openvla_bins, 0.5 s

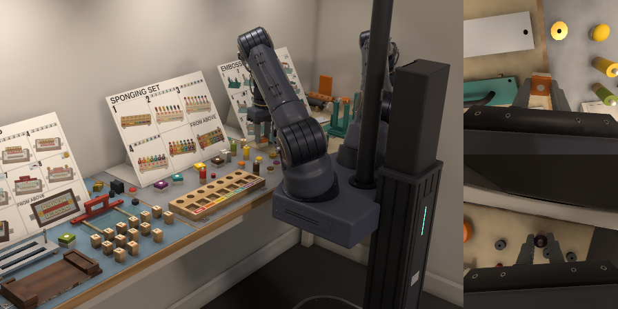R 641 -239 2530, 10 80 59, 89 19 -41, 21. L 109 -58 2142, -1 92 40, -80 23 -55, 31. Base. Camera 840, 1 -92 -40

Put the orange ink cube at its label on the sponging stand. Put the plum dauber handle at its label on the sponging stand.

117 60 84 128 126 127 0 109 95 65 128 144 135 0 128 128 128
